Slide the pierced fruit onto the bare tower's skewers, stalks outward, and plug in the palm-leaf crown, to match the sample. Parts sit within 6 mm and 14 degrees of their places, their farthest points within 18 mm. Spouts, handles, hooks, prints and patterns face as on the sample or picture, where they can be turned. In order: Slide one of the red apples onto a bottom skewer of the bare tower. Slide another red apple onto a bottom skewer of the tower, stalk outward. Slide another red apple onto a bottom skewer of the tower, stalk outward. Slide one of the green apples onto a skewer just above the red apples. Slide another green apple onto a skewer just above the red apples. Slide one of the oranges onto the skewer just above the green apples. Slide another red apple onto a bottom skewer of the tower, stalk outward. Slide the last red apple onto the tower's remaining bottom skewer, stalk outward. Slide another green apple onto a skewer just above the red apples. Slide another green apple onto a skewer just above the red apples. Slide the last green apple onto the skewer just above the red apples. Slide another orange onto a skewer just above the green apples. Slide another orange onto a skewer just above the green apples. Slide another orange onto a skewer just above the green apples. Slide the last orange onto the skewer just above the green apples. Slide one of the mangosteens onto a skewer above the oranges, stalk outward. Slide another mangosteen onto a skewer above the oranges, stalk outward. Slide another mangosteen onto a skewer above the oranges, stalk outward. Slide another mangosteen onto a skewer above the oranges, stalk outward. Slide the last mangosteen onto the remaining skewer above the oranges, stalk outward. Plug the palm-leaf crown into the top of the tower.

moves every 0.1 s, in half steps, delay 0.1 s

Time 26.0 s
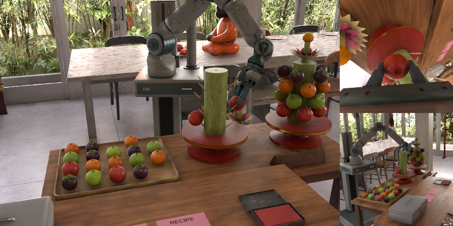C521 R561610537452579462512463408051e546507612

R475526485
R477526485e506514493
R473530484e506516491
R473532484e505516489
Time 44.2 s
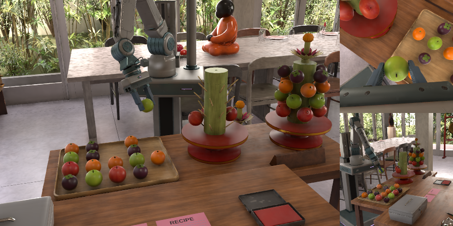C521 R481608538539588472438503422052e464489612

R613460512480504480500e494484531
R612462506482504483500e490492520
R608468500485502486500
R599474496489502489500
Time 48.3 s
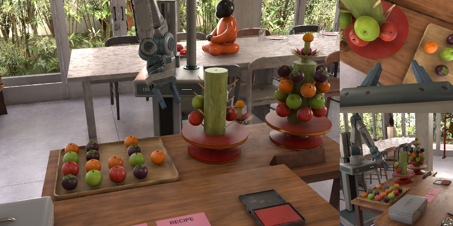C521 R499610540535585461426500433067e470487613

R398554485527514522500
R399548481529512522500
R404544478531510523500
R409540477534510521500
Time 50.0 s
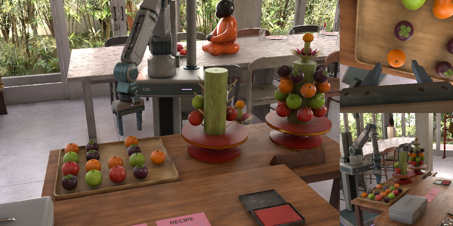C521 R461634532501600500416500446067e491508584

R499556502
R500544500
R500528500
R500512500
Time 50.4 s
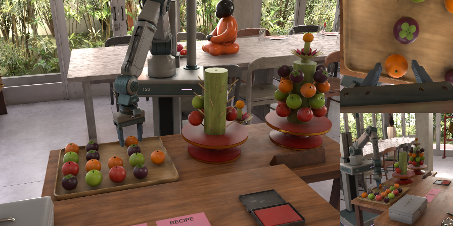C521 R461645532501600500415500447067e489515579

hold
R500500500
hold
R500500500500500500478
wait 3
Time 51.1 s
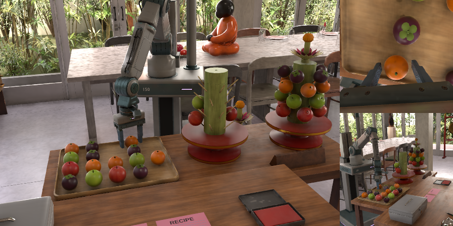C521 R461646532501600499415500447067e488516579

hold
hold
R500496500
R500480500
R502460501
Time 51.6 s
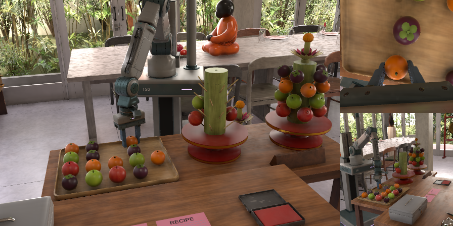C521 R461646532501600500415500447047e488516579

R514442504496502499500
R529432506490504497500
R555428513484508498500
R572430517478510496500e534426567
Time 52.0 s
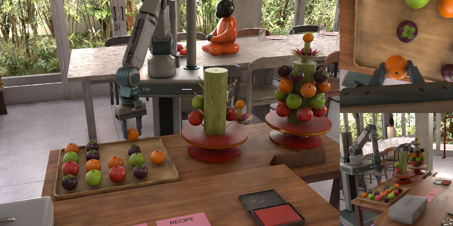C521 R464635533502600497415500448047e490508585

R587434522474512495500e533428575
R587436522474514495500
R589436522474512495500
R590434520475512493500
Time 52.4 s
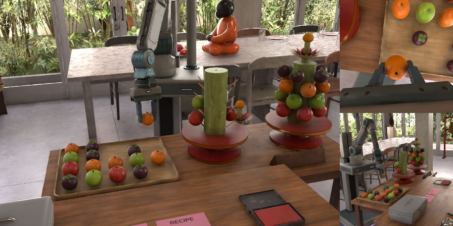C521 R480622537503598480410494456047e496494599

R589436522473512493500
R589436522473512491500
R591436523474510489500
R592436521474510489500
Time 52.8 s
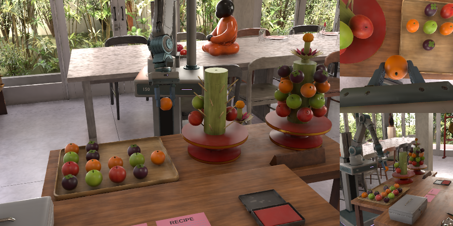C521 R498608541505592462407490465047e499483617

R594438521475508487500
R596438520475506485500
R593440517475506485500
R588444513478504484500
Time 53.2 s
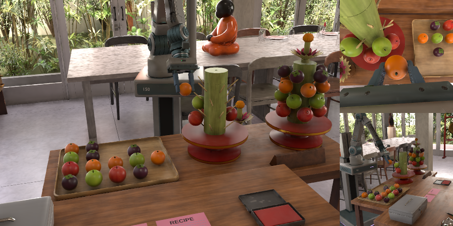C521 R517596546510583445404493473047e498477631

R579456507479504484500
R560468500481502487500
R536482497488502491500
R515492498495500497500
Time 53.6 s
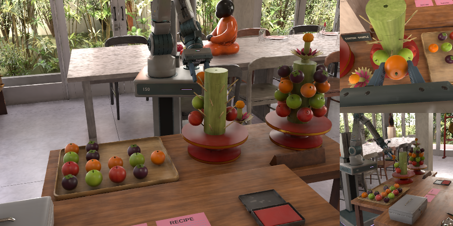C521 R532586547516573433403499476047e497475637

hold
hold
R503510490500500500496
R505520481
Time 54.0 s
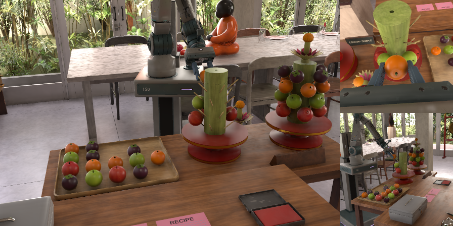C521 R534585547517571432403500476047e497475637

R506528471
R506528471
R507526475498500499506
R507526473
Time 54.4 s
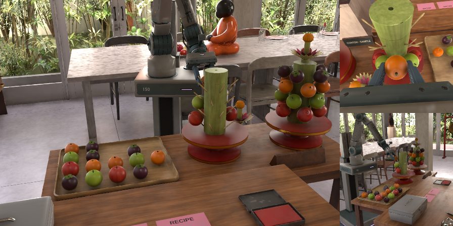C521 R535590543517571432403500476046e498478629

R507528473
R507524475
R503512488
R501500498
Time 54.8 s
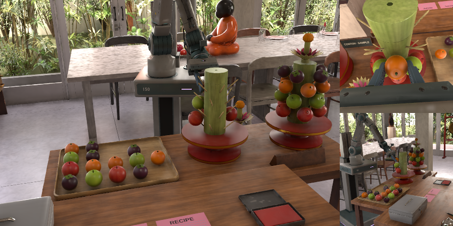C521 R536595538517570431403501477046e500481622

R500500500
hold
hold
R500500500502500501525
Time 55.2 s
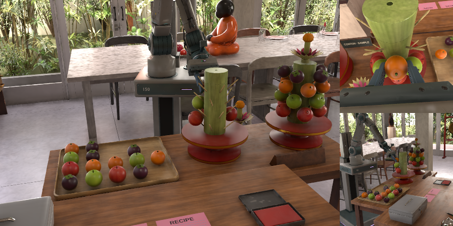C521 R536595538517570431403500477045e499481622

hold
hold
hold
R498490508
R494476523
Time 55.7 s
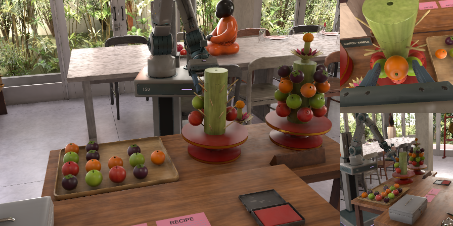C521 R536595538517571432403500477070e500481622

R480466542502498501500
R465468555507494506500
R441484550515488512500
R422510535522482518500
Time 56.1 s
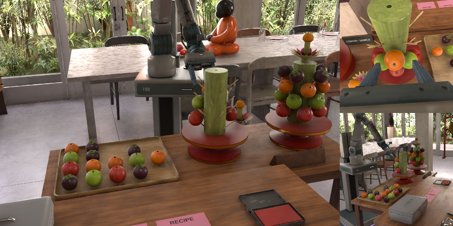C521 R533589545517572433403499475070e497477633

R406532512526480519500
R397544491526480519500
R395546474524480519500
R398546462522478518500e477522432
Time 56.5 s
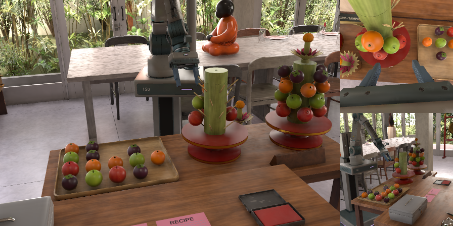C521 R515593549515584448408492462070e492476634

R402546455521478516500
R405544452519478513500
R406544450518478511500
R409544446518476509500
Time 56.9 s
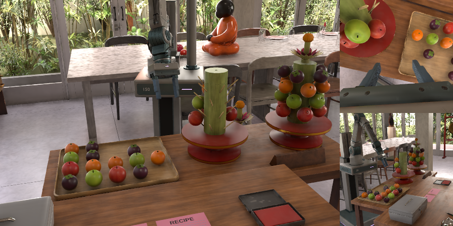C521 R495603540512592463416489446070e486481620

R409544444517476507500
R409544444517476505500
R411544447517474505500
R415548446517474505500
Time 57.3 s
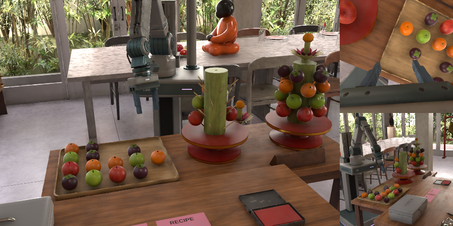C521 R477612529513596477427493432070e477491604

R428550454515476504500
R443552464513480506500
R465540478509486505500
R484522490
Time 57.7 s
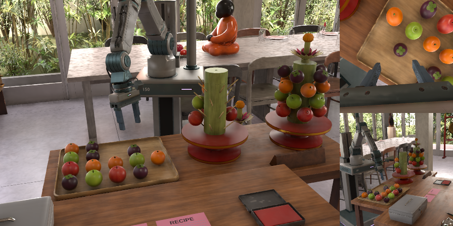C521 R462622520513599490440500420070e469505590

hold
hold
hold
hold
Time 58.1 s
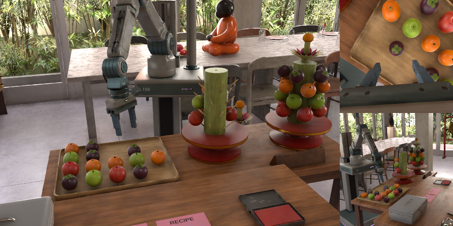C521 R460625518513599492443501418070e468508588

hold
B503500500
B514500500
B530500500
B545500500
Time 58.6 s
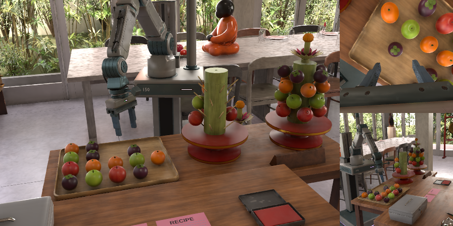C521 R460624516512599492442500418070e468508586

B556500500
B562500500
B562500500
B558500500
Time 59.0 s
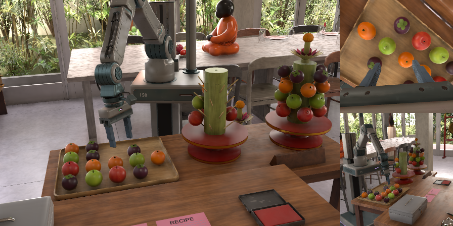C521 R458625493512599492442501418070e466508565

B549500501
B536500501
B520500500
hold
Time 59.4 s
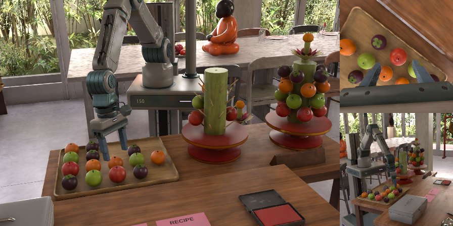C521 R457625474513599492443501418070e464508545

hold
hold
hold
hold
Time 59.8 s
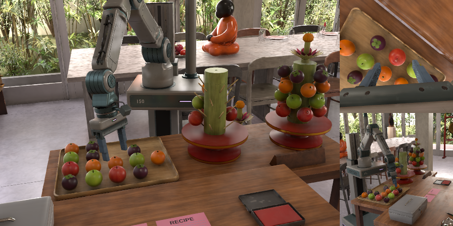C521 R456625474512599492443501418070e464508543

hold
R500522500
R501546498
R501564498
R501562498
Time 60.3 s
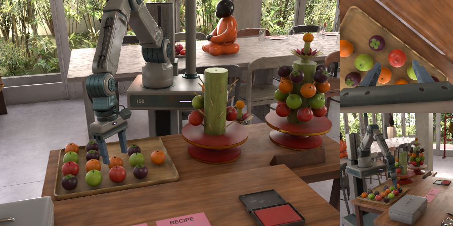C521 R456629474512599492442501418070e463510542

R501556498498500499500
R501548498
R500540500
R500530500
